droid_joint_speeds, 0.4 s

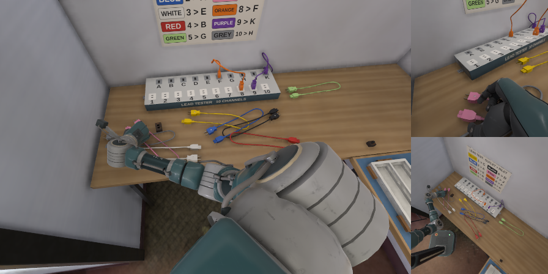R joints 22 8 -31 76 -36 -77 137, 639 -155 34, 69 3 -72, 5 -100 0, 26, tips 15 18 124, 15 74 126, 6 44 74, -10 40 66, -22 39 60. Torso joints 785. Base. Head -45 57. Camera 103 -51 692, 38 -38 -84, -71 -71 0

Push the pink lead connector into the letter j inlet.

[0.11, -0.05, 0.00, -0.32, 0.02, 0.22, 0.06, 0.84, 0.000, 0.014, 0.000, 0.000, -0.021, 0.000, 0.000, 0.000, 0.000, 0.000, 0.000, 0.000, 0.000, 0.000, 0.000, 0.000, 0.000, 0.000, 0.000, 0.00, 0.00]
